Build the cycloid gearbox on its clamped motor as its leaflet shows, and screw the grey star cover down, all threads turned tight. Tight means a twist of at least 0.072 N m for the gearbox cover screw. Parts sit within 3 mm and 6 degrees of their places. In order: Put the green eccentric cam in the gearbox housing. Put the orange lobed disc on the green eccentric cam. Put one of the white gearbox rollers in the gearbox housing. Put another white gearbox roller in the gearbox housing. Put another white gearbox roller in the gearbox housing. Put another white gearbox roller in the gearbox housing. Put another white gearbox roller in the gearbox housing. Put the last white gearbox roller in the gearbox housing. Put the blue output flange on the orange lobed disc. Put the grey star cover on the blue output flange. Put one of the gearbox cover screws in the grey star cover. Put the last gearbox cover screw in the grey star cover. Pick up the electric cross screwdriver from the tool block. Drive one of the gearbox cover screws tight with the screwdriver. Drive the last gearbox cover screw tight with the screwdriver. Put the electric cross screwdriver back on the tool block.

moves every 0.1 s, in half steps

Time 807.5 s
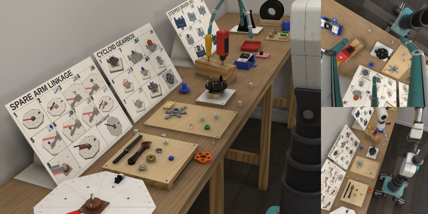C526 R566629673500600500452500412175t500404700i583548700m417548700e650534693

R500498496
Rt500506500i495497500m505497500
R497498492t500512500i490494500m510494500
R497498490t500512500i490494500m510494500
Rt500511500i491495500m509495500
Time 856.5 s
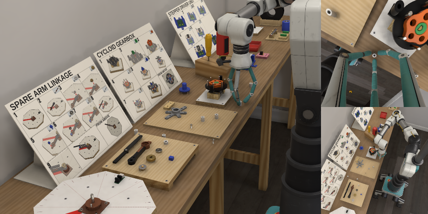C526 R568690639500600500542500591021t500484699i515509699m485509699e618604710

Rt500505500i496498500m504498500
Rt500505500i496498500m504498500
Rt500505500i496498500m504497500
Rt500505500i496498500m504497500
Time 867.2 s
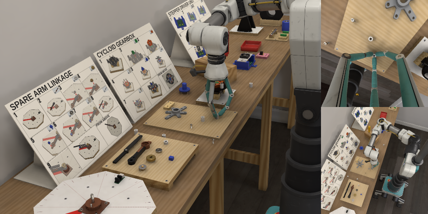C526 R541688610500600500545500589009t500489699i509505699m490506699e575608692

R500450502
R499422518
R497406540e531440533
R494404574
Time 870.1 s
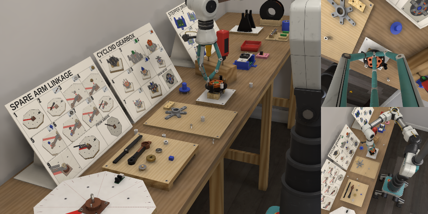C526 R537670658500600500545500589009t500489699i508505699m490505699e609594710

hold
Rm506498498
Rt500502500i497498499
Rt500503499i495497498m507498498
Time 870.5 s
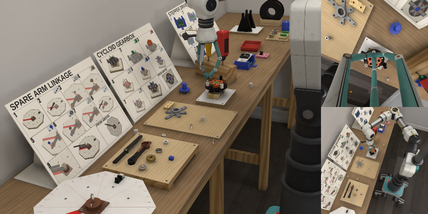C526 R537669658500600500545500589000t500493698i504503697m494502698e609594710

Rt500504499i494496498
Rt500500501i499499500m502500500
Rt500500502i500500502m501500502
R500500496t500501502i499500502
R502504496t500503501i498499501m503499501
R502506498t500505500i497498500m504498500
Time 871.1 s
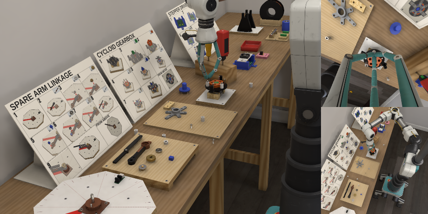C526 R537669658500600500545500589000t500493700i505503700m494503700e609594710

R502506498t500505498i494496497m507497497
R500506498498500500500t500506498i493495497m508496497
R500506498i492495497m508496497
R500508498m508496497
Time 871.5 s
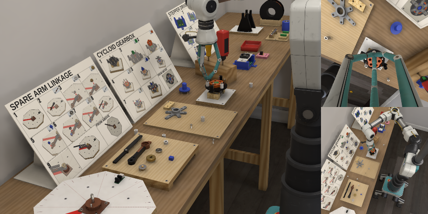C526 R537671658500600500545500589000t500494700i504503700m495503700e609595710

R500508496
R502508496
R502506496
R502506496t500508496i489493495m512494495
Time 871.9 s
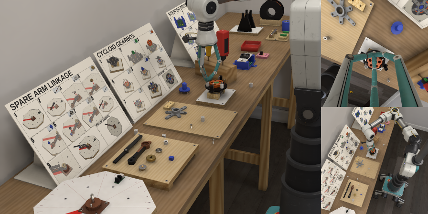C526 R537672658500600499545500589000t500495700i504503700m495502700e609595710

R500508498t500508497
R500498498m511494496
hold
hold
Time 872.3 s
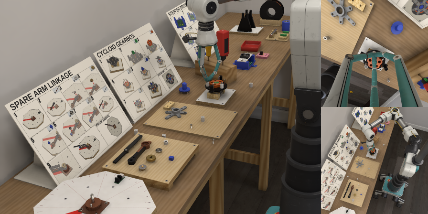C526 R537672658500600499545500589000t500495699i504503700m495502700e609595710

hold
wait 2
R499480488t500507498i490494496m510494496
R498462476t500501498i497498497m503498497
R491456441t500491500i508504499m493505499
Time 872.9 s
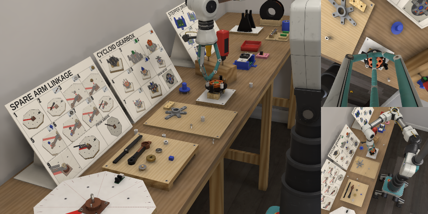C526 R537670657500600499545500589000t500494700i504503700m495502700e608595709

R485464407t500486500i513507500m488508500
R478480374t500487501
R474496353
R475510341i503502500e372508440
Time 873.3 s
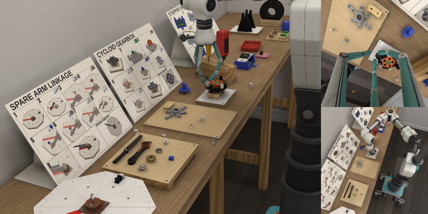C526 R534666639500600500545500589026t500480700i516509700m483510700e593594705

R477524342e373518428
R478538354500500502500e388524427
R482552372500500502500
R486562405
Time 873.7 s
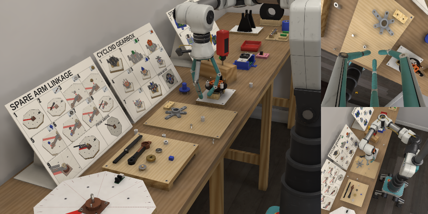C526 R530672615500600500545500589028t500480700i518510700m483510700e573598692

R491564433
R497558462
R500546480
R501528492
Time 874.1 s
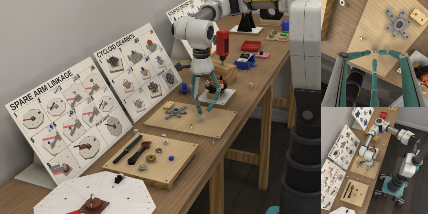C526 R529681607500600500545500589028t500480700i518510700m483510700e567604687

R500514496
hold
hold
hold
hold
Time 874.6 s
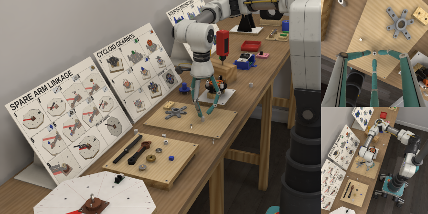C526 R528683607500600500545500589028t500480700i518510700m483510700e567605687

hold
R500510498
R500520498
R500528498
R500526498
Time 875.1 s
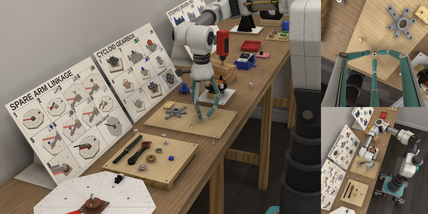C526 R528686607500600500545500589028t500480700i518510700m483510700e567606686

hold
hold
hold
hold
Rt500504500i497498500m503498500
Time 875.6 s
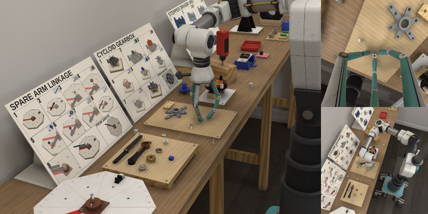C526 R528688607500600500545500589028t500480700i518510700m483510700e568607686

Rt500506500i495497500m505497500
hold
Rt500506500i495497500m505497500
Rt500506500i495497500m505497500
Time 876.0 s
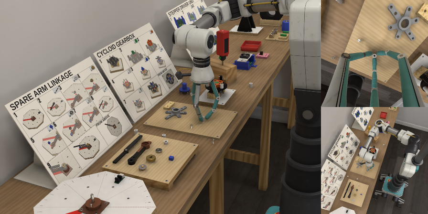C526 R528688607500600500545500589015t500486700i513507700m488507700e568607686

Rt500506500i495497500m505497500
Rt500502499i498499499m502499499
R500500498t500505498i493496497m507496497
Rt500509496i488493495m512493494
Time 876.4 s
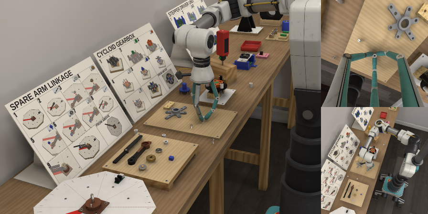C526 R528688607500600500545500589011t500489700i511506700m490506700e568607686

hold
Ri489494496
Rm510494496
hold
hold
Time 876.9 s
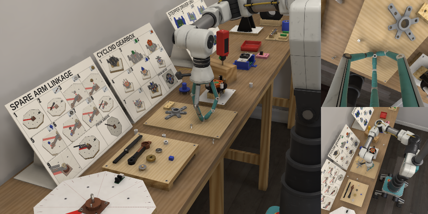C526 R528689607500600500545500589009t500490699i511506700m491505699e568607686

R502474498
R504448504
R508420521
R517404543
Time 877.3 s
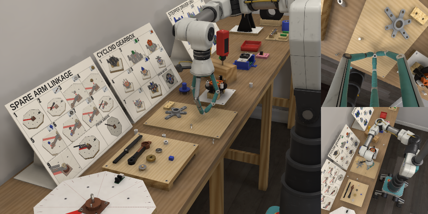C526 R529680609499600500545501589009t500490699i511506700m491505699e568604688

R530404577
R542410606
R550428628
R555444641m511495496
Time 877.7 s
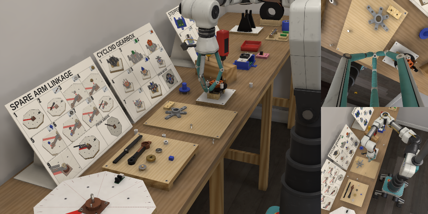C526 R535667627499600500545501589009t500490699i511506700m491505699e582596699

R556462647502500498500e653470571
R558474647
R555488639
R550498628
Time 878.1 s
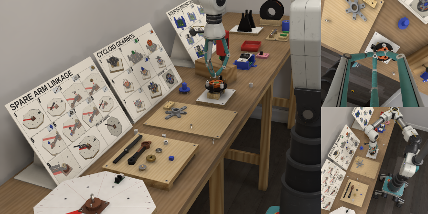C526 R545663651499600500545500590009t500490699i511506700m491506699e608592709

R541508608
R533516587
R524524556
R516526531
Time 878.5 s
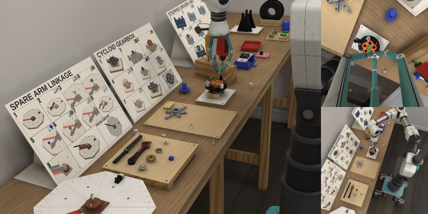C526 R550666664500600500545500590009t500490699i511506700m491506699e624593712

R507520513
hold
hold
hold
Rt500507498i488494495
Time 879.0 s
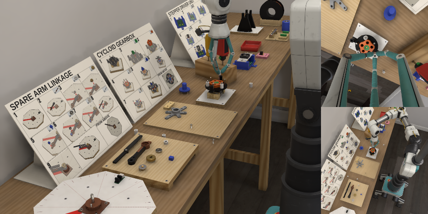C526 R550668666500600500545500589009t500490699i511506700m491506699e626593712

hold
hold
R500500496
R498504496
